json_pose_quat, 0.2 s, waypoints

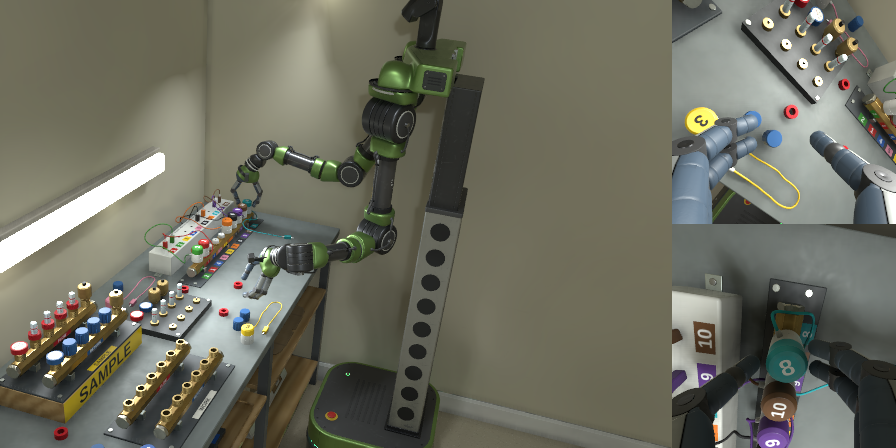R 664 -214 104, 0 1 -100, -97 -24 0, 46, tips 0 -32 145, 12 31 146, -12 32 147. L 399 453 143, 58 0 -82, 53 -76 37, 50, tips 0 34 146, 12 -33 147, -12 -33 146. Base. Camera -162 2007 1119, 18 -89 -41, -96 -24 10
{"right": {"position": [0.664, -0.214, 0.104], "rotation": [0.004, -0.788, 0.616, 0.003], "gripper": 0.046, "thumb": [0.000, -0.032, 0.145], "index": [0.012, 0.031, 0.146], "middle": [-0.012, 0.032, 0.147]}, "left": {"position": [0.399, 0.453, 0.143], "rotation": [0.103, 0.895, 0.327, 0.284], "gripper": 0.050, "thumb": [0.000, 0.034, 0.146], "index": [0.012, -0.033, 0.147], "middle": [-0.012, -0.033, 0.146]}, "base": [0.000, 0.000, 0.000]}

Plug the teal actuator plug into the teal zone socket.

{"right": {"position": [0.659, -0.212, 0.134], "rotation": [0.011, -0.809, 0.587, 0.006], "gripper": 0.045, "thumb": [0.000, -0.030, 0.145], "index": [0.012, 0.029, 0.146], "middle": [-0.012, 0.029, 0.147]}, "left": {"position": [0.398, 0.453, 0.143], "middle": [-0.012, -0.033, 0.147]}}
